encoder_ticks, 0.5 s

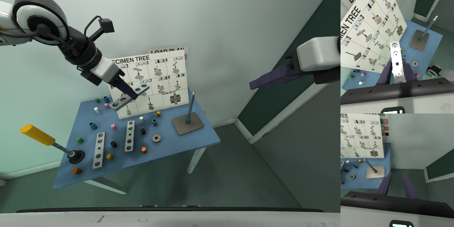R joints 128 76 -98 131 -90 82 49, 439 -281 1101, 57 8 -82, 14 -99 0, 41. L joints 119 51 -106 115 -82 66 26, 484 152 1028, 33 -26 -91, -61 -79 0, 36. Torso joints 343. Base. Head 0 50. Camera 147 0 1308, 64 0 -76, 0 -100 0
3510,2909,931,3540,1028,2984,2603,41,3399,2631,839,3357,1118,2800,2339,36,343,0,0,2048,2047,2615

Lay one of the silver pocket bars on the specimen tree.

3511,2909,933,3538,1030,2985,2601,41,3375,2395,907,3199,1218,2785,2208,25,342,0,0,2048,2047,2615
